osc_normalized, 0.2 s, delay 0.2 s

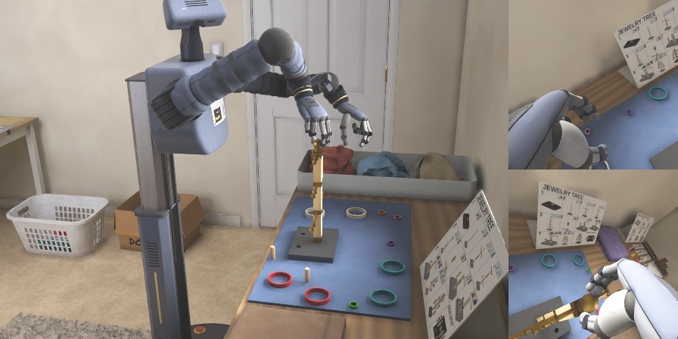R 436 -2 370, 0 0 -100, 64 -77 0, 33, tips 14 23 124, 24 71 125, 7 71 125, -10 42 56, -22 41 51. L 530 186 311, -3 -30 -95, -100 10 0, 38, tips 15 -21 125, 24 -73 126, 6 -73 125, -10 -40 66, -22 -39 60. Base. Camera 655 -1616 892, -24 91 -35, 97 24 -4

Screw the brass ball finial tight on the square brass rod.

[0.000, 0.002, -0.001, -0.002, 0.001, 0.582, 0.28, 0.006, -0.003, 0.000, 0.000, 0.007, -0.001, 0.000, 0.000, 0.000, 0.000, 0.000, 0.000, 0.001, -0.007, 0.004, 0.000, 0.000, 0.000, 0.000, 0.000, 0.000, 0.21, 0.000, 0.000, 0.000, 0.000, 0.000, 0.000, 0.000, 0.000, 0.000, 0.000, 0.000, 0.000, 0.000, 0.000, 0.000, 0.000, 0.000, 0.000]
